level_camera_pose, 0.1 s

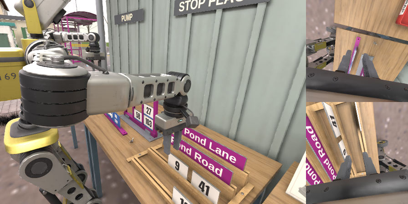R 68 313 428, 0 100 0, -80 0 -60, 30. L -373 191 1087, 0 100 0, 80 0 60, 30. Base. Camera 493, 1 35 94, 100 -3 0
R517578357500600500420500440030 L407548522500600500580500560030 B500500500

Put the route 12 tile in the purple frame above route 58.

R522581344500600500420500440030
